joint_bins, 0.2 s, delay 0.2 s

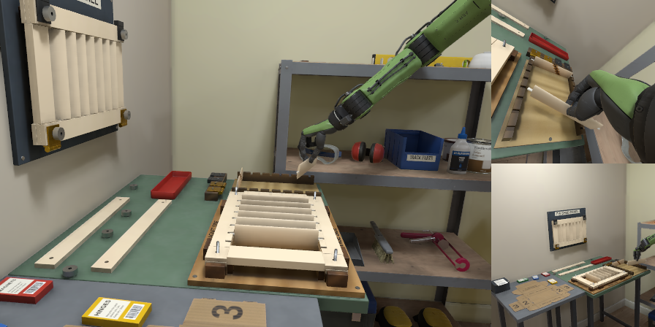R joints -32 56 87 -47 94, 288 -603 111, 3 -15 -99, 49 -86 14, 0, tips 15 39 124, 24 54 125, 7 55 125, -10 42 56. Torso joints 926. Base. Camera 1081 279 364, -52 -82 -23, -85 52 4

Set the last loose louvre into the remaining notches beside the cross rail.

141 122 126 104 136 0 129 128 128 128 128 128 128 128 128 128 129 127 128 128 128 128
